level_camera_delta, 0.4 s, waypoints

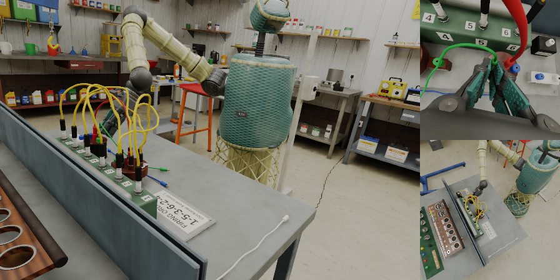R -348 345 942, -45 81 -38, -64 1 77, 10. Base. Camera 467, 4 34 94, 99 -11 0

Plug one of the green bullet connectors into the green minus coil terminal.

R501501500501500499496 B500500500
